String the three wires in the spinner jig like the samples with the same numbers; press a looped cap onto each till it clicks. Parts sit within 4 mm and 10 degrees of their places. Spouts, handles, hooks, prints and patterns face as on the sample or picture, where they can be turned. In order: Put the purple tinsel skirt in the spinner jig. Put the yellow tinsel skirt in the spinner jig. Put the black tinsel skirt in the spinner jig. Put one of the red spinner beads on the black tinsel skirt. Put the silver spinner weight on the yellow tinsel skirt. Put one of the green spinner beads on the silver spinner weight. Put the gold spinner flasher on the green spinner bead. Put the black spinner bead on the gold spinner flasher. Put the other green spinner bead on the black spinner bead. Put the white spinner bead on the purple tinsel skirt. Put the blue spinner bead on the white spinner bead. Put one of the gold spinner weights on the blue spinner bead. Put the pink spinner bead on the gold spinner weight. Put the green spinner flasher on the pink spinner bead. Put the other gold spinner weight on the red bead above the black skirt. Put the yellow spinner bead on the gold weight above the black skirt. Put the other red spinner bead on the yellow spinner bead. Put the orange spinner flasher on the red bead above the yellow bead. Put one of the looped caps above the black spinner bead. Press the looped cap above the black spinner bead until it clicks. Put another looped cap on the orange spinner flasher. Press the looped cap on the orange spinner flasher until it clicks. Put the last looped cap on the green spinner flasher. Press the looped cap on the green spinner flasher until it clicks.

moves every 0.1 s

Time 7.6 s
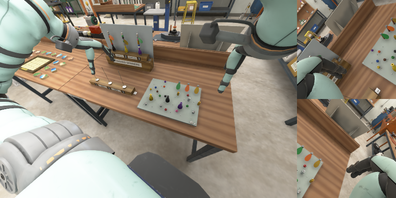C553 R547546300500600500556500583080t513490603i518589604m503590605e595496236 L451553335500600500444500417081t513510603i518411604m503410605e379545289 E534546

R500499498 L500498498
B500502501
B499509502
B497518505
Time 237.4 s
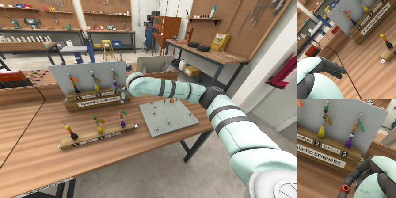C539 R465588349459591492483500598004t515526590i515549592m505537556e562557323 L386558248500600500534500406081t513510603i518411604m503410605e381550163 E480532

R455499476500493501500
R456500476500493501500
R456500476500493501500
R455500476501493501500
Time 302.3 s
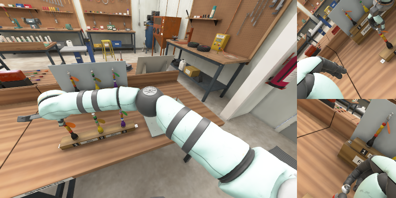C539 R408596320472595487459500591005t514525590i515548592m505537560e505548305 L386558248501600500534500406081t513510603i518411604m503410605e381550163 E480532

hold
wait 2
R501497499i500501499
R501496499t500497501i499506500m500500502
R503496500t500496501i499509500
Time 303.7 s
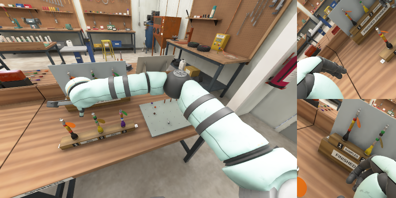C540 R432586327469595490466499594014t514521591i514558591m505537562e526540317 L386558248501600500534500406081t513510603i518411604m503410605e381550163 E480532

R552498509499508501500
R552498510499508500500
R552499510499508500500
R552500509500509501500
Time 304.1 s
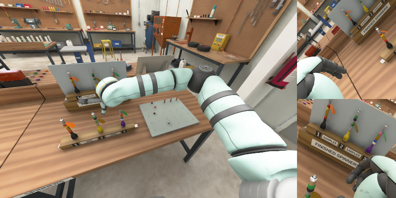C540 R454586332466594494478499598014t514521591i514558591m505537562e546537322 L386558248501600500534500406081t513510603i518411604m503410605e381550163 E480532

R552503509500509501500
R552506510499508500500
R550511510499508500500
R548516509500508501500
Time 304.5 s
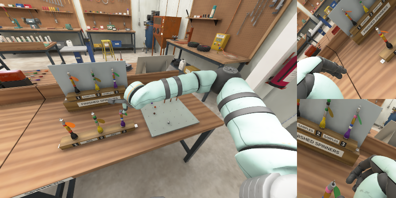C540 R476590336464593498490499600014t514521591i514558591m505537562e566538322 L386558248501600500534500406081t513510603i518411604m503410605e381550163 E480532

R547520509500508501500
R546522508500509501500e536507491
R546524508500509501500
R545524508500508500500
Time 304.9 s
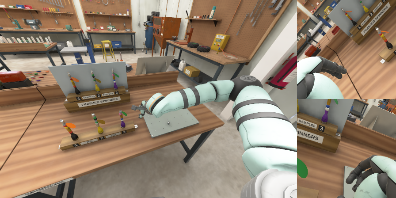C539 R496602341462592503503499600014t514521591i514558591m505537562e582543318 L386559249501600500534500406081t513510603i518411604m503410605e381550163 E480532

R545524508499508500500
R544523508500508501500
R545524508500508501500
R545523508500508501500
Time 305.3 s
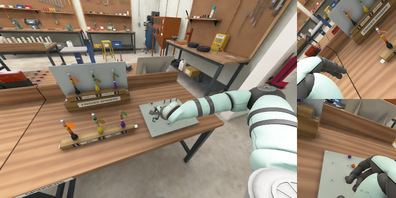C539 R515612345461592507516499599014t514521591i514558591m505537562e597547311 L386559249501600500534500406081t513510603i518411604m503410605e381550163 E480532

R544523508500508501500
R544523508500508501500
R544524508500508501500e519500484
R542523508500508501500
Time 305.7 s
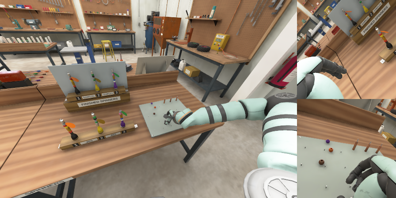C539 R535623349460591511527500596014t514521591i514558591m505537562e607548303 L386558248501600500534500406081t513510603i518411604m503410605e380550163 E480532

R535519507500507501500
R529516505500505501500
R521512503500504500500
R513507501
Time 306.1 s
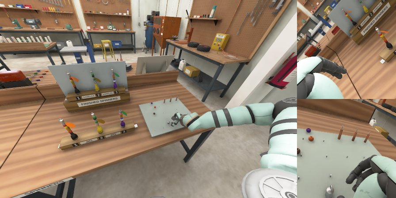C539 R546630351460591514534500594014t514521591i514558591m505537562e612549298 L386558248500600500534500406081t513510603i518411604m503410605e380550163 E480532

R506502500
hold
hold
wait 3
R499499499
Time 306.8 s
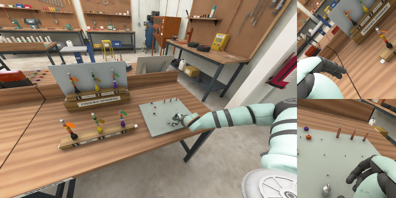C539 R547630351461591514534500594014t514521591i514558591m505537562e612549298 L386558248500600500534500406081t513510603i518411604m503410605e380550163 E480532

hold
hold
hold
R495500502
